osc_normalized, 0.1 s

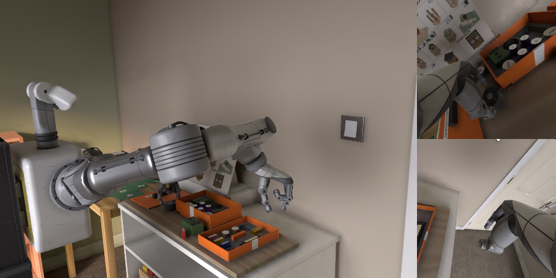R 549 -480 235, 0 0 -100, 87 -49 0, 16, tips 15 28 134, 16 74 135, 7 47 81, -11 44 71. L 560 156 67, 1 0 -100, -100 6 -1, 39, tips 12 -13 134, 16 -89 135, 7 -47 80, -11 -44 72. Base. Camera -212 -1167 665, 59 78 -21, 79 -61 -4

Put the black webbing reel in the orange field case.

[0.000, 0.000, 0.000, 0.000, 0.000, 0.000, 0.68, 0.000, 0.000, 0.000, 0.000, 0.000, 0.000, 0.000, 0.000, 0.000, 0.000, 0.000, 0.000, -0.001, 0.001, -0.016, 0.000, 0.000, 0.000, 0.32, 0.004, -0.018, 0.000, 0.000, 0.016, 0.000, 0.000, 0.000, 0.000, 0.000, 0.000, 0.000, 0.000, 0.000, 0.000]
